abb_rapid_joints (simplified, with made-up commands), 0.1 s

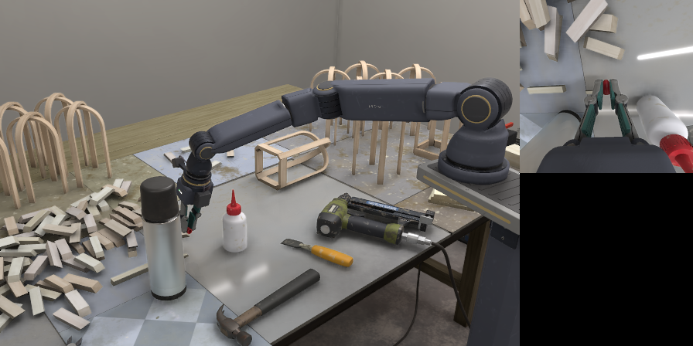R joints -23 97 77 58 76 -66 79, 517 462 67, 25 13 -96, 14 -98 -10, 11. Camera -546 820 736, 80 -42 -44, -47 -88 -1
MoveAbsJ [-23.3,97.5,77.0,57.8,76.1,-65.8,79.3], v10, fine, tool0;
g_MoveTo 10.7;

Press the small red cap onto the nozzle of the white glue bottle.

MoveAbsJ [-19.0,91.7,75.3,70.3,71.5,-66.1,87.3], v500, fine, tool0;
g_MoveTo 0.0;
